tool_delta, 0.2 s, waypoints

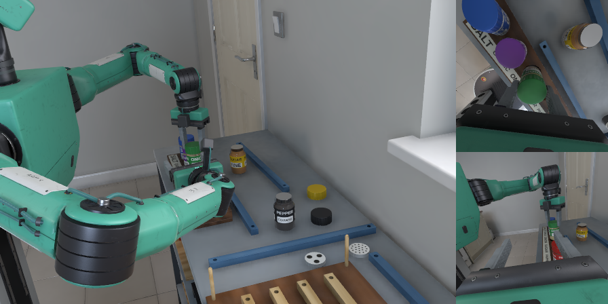R -143 439 1023, -37 1 93, 93 1 37, 84. L -152 511 1310, 1 100 1, 89 0 -45, 53. Base. Camera 639, -3 38 92, 100 9 0

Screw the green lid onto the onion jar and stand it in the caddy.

R500500500 L500500507500500500490 B500500500
